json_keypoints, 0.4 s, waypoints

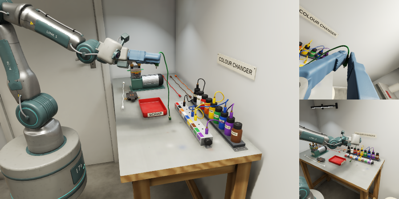R 552 -63 345, 98 -14 -11, -8 -91 41, 8. Base. Camera 577 -801 506, -7 92 -39, 100 6 -4
{"arm": {"points": [433.4, -46.1, 358.0, 552.8, -49.7, 339.2, 550.5, -75.4, 351.0]}, "base": [0.0, 0.0, 0.000]}

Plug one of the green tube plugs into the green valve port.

{"arm": {"points": [477.5, -83.6, 297.8, 594.0, -109.0, 280.9, 589.0, -127.6, 286.3]}, "base": [-0.1, -0.2, 0.000]}
